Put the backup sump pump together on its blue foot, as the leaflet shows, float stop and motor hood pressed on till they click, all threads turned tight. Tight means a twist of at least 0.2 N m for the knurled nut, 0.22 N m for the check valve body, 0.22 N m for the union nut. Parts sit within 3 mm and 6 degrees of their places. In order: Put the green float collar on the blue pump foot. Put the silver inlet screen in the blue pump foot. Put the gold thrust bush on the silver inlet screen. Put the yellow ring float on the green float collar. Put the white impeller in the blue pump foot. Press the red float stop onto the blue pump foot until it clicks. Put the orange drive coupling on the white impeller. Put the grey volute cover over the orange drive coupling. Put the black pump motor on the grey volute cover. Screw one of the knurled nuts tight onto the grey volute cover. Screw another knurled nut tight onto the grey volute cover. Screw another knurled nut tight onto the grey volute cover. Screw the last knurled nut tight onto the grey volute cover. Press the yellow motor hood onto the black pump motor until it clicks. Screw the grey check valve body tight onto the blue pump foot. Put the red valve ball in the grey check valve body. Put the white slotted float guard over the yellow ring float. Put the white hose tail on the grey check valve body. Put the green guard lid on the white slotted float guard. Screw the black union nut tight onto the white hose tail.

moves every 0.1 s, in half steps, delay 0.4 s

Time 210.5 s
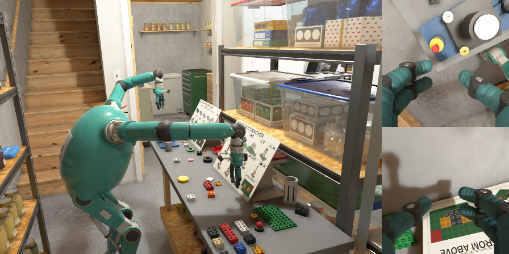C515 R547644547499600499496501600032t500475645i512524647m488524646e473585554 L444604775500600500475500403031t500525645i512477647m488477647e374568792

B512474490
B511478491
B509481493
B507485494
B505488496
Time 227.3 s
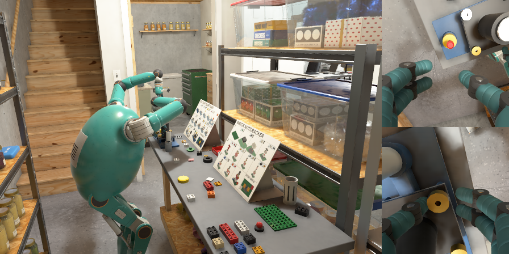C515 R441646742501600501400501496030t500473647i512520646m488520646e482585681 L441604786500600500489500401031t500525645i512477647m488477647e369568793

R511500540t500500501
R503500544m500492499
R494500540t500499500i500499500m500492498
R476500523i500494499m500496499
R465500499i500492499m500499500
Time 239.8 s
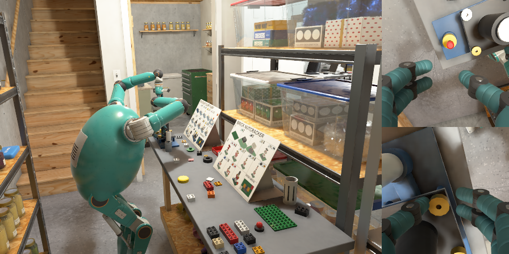C515 R441646741501600501400501496030t500473646i512521646m488521647e483585680 L441604786500600500489500401031t500525645i512477647m488477647e369568793

R503500544m500493499
R497500543m500491498e466496527
R481500528m500495499
R467500510i500492499m500499500
R471498501
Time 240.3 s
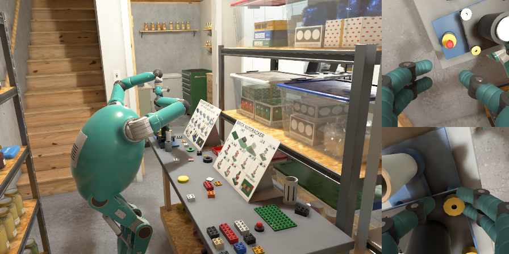C515 R446646743500600500400500496029t500478646i512523647m488527648e485586678 L441604786500600500489500401031t500525645i512477647m488477647e369568792

Ri500499500
hold
hold
R500500484
R501500465
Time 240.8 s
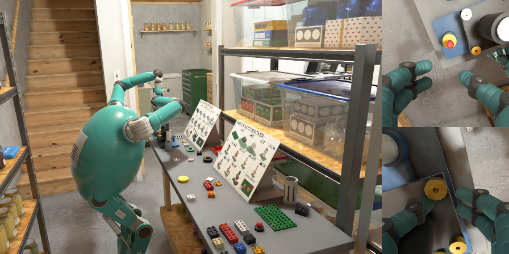C515 R440646747501600501400501496025t500478646i512520647m488520647e479585683 L441604786500600500489500401031t500525645i512477647m488477647e369568793

R501502455
R502502451t500504499
R518500471t500506499
R536500495
R531502518t500501500
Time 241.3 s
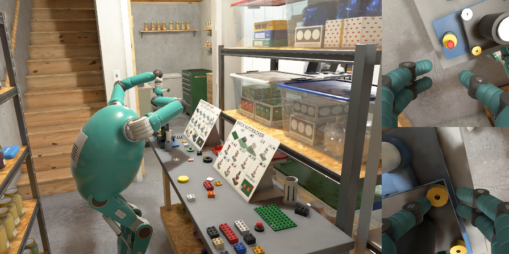C515 R441646744501600502400501496030t500473647i512521647m488521647e481585681 L441604786500600500489500401031t500525645i512477647m488477647e369568793

R514500534
R503500544m500493498
R497500543m500491498e466498527
R480500530e470494521
R465500508i500493498m500499500e481494512
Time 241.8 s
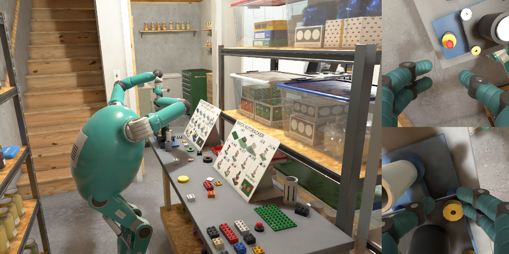C515 R446646741500600501400500496029t500479646i512521647m488528648e487585677 L441604786500600500489500401031t500525645i512477647m488477647e369568792

R471500482m500501500
R488500466i500499500
R499500456
R502502453
R518500471t500506498
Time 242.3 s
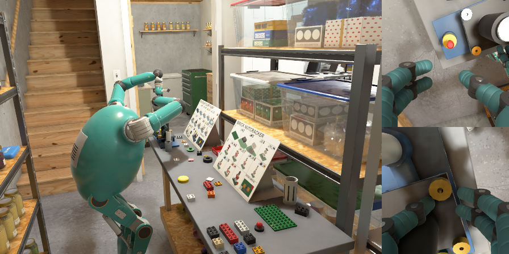C515 R441646747500600501400501496025t500478646i512521647m488520646e479585683 L441604786500600500489500401031t500525645i512477647m488477647e369568793

R534500496
R518500519
R494500532498496500500t500499500
R488500524500468500500m500496499e479500517
R494500509500444500500e492502506
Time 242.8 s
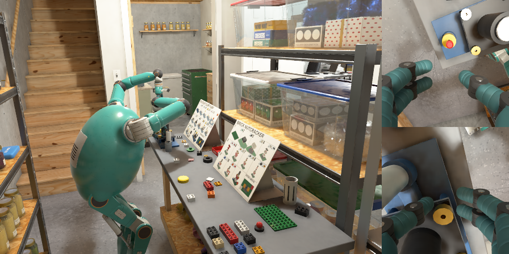C515 R444646738501600501400501496026t500478645i512521647m488521646e486585677 L441604785500600500489500401031t500525645i512477647m488477647e369568792

R500500500500458500500m500499500e500502500
R500500500
hold
hold
Rt500504500i500494499m500495500
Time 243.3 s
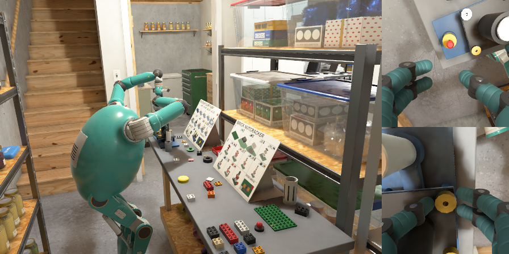C515 R443646743500600500405500470026t500478645i512521647m488521646e483586680 L441604786500600500489500401031t500525645i512477647m488477647e369568793

Ri500494500
Rt500504500m500495500
Rt500499500i500495500m500495500
Rt500501500i500499500m500499500
Rt500510496i500492497m500493497
Rt500521491i500486494m500487494
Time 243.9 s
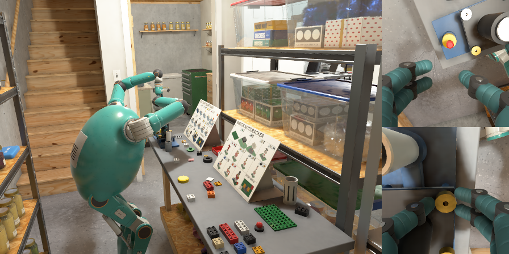C515 R443646743500600500405500468021t500480645i512518647m488518647e483586680 L441604786500600500489500401031t500525645i512477647m488477647e369568793

Rt500527487i500480491m500481492
R500500500500524500500m500482492
R500498500500568500500
R500498500500574500500m500481492
R500498502500538500500t500523489
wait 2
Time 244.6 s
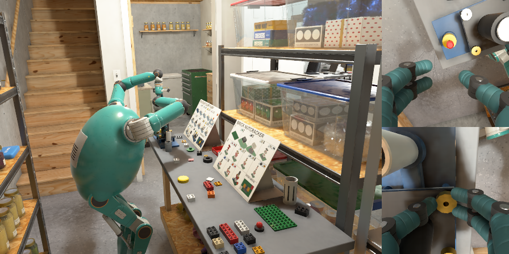C515 R443647743500600500403500475015t500482645i512514646m488515646e483586680 L441604786500600500489500401031t500525645i512477647m488477647e369568793

R500498502502516500500
R500498502502528500500e498488500
R500498502500520500500
hold
hold
